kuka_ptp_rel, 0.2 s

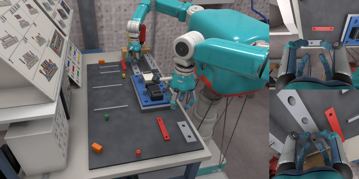R joints 80 74 -86 118 -89 73 -44, 399 -295 52, 0 0 -100, 25 -97 0, 30, tips 0 -21 123, 21 0 123, 0 22 124, -22 0 123. L joints 99 86 -83 123 -70 86 10, 370 309 199, 0 -1 -100, 69 -72 1, 44, tips 0 29 123, 28 0 123, 0 -28 123, -28 0 123. Torso joints 459. Base. Camera 625 780 636, -17 -79 -60, -98 21 1

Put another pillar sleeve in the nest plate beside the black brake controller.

R: PTP_REL {A1 0.85, A2 -0.13, A3 -1.33, A4 -0.12, A5 0.09, A6 -0.79, A7 0.03}
L: PTP_REL {A1 0.04, A2 -0.01, A3 0.02, A4 0.02, A5 0.03, A6 0.03, A7 0.05}
L: GRIP(44.1)
